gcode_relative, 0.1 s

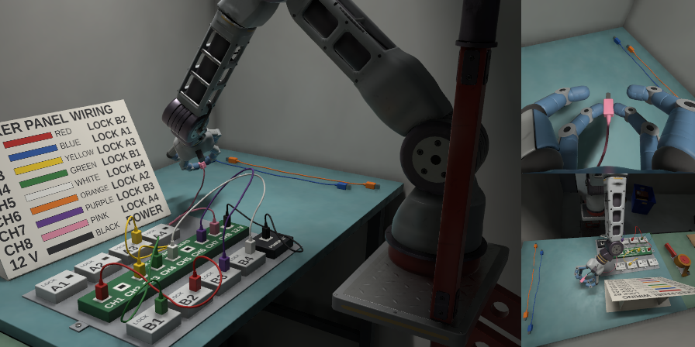R 937 -157 102, 41 -70 -58, -64 -68 36, 46, tips 18 -30 130, 18 31 129, -18 14 145, -18 -13 145. Base. Camera 50 986 533, 50 -81 -31, -85 -53 1

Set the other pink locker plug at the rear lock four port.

G91 G1 X-4.6 Y10.3 Z4.3 A-1.0 B4.7 C5.4 S45.8
